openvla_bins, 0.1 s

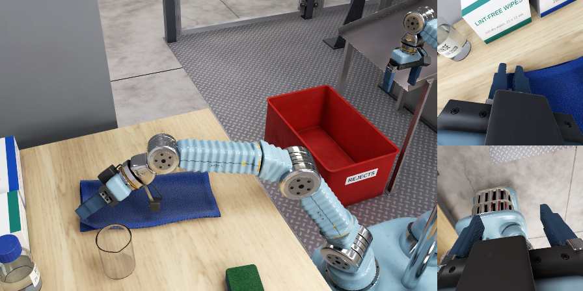R 600 -205 1512, -1 77 64, 93 -23 30, 94. L -301 146 1025, -81 58 14, 2 -22 98, 16. Camera 1719, 1 -77 -64

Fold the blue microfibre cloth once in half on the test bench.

128 128 128 128 128 128 255 129 123 125 128 128 128 44
